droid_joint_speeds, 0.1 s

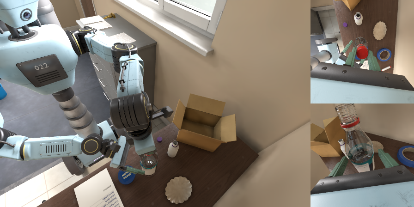R joints 72 0 -92 64 -157 22 -124, 605 184 137, 63 67 -39, 73 -68 1, 92. L joints 98 13 -84 42 78 -103 97, 619 201 277, 6 19 -98, 94 -34 0, 33. Torso joints 277. Camera 777 94 722, -51 39 -77, 58 82 4

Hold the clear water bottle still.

[0.09, -0.44, -0.27, -0.81, 0.39, -0.40, -0.13, 0.16, 0.00, 0.00, 0.00, -0.01, 0.00, 0.00, -0.01, 1.00, 0.000]
